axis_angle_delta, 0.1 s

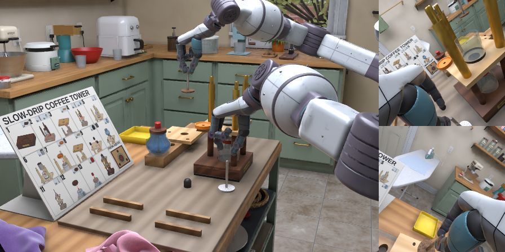R 882 16 307, 8 0 -100, 100 0 8, 0, tips 21 46 153, 25 69 155, 9 56 79. L 600 306 148, 10 -1 -100, -99 10 -10, 11, tips 22 -36 153, 23 -80 154, 8 -55 93. Base. Camera 159 1355 559, 45 -84 -30, -88 -47 0

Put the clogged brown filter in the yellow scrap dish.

right position: 4.5 0.0 -3.2; rotation: 0.27 -0.71 0.65 1.2; thumb: 0.3 1.0 -0.3; index: 0.2 -1.0 -0.3; middle: 0.0 0.0 0.0
left position: 0.0 0.0 0.0; gripper: 1.2; thumb: 0.0 0.0 0.0; index: 0.0 0.0 0.0; middle: 0.0 0.0 0.0
base: 0.0 0.0 0.0
